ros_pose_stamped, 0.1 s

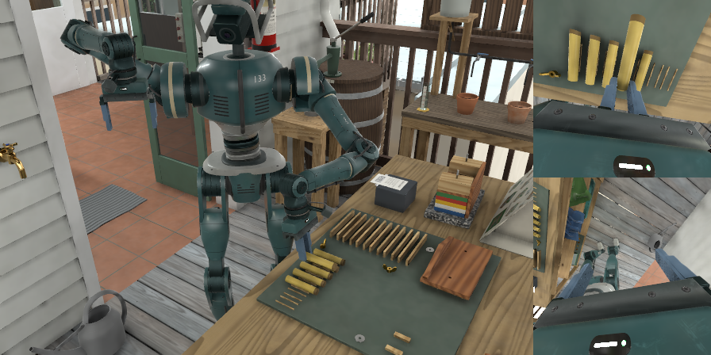R 351 -300 444, 0 0 -100, 0 -100 0, 110. L 505 154 91, 15 15 -98, 77 -64 2, 19. Base. Camera 1578 -11 920, -88 5 -47, 7 100 -3
right_pose: {position: {x: 0.3506, y: -0.2996, z: 0.4442}, orientation: {x: -1.000, y: 0.000, z: 0.000, w: 0.001}}
right_gripper: {position: 0.1100}
left_pose: {position: {x: 0.5053, y: 0.1538, z: 0.0913}, orientation: {x: -0.900, y: -0.423, z: -0.099, w: 0.035}}
left_gripper: {position: 0.0186}
base: {forward: 0.0000, left: 0.0000, turn_left: 0.000}

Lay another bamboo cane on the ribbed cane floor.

right_pose: {position: {x: 0.3505, y: -0.2997, z: 0.4442}, orientation: {x: -1.000, y: 0.000, z: 0.000, w: 0.000}}
left_pose: {position: {x: 0.4756, y: 0.1985, z: 0.1033}, orientation: {x: -0.898, y: -0.427, z: -0.099, w: 0.039}}
left_gripper: {position: 0.0000}
